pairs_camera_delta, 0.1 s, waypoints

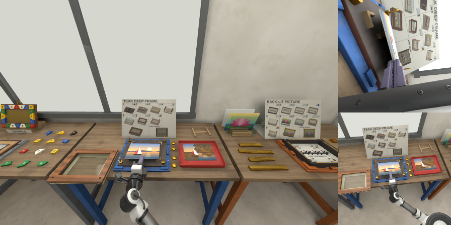R -160 273 686, -2 -36 93, 4 -93 -36, 2. Base. Camera 629, 0 -86 -51

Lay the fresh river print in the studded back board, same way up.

position x=+1 y=-4 z=+4 rotation rx=+0.0 ry=+1.0 rz=+0.9 grip=-2 | base forward=+0 left=+1 turn_left=+0.0
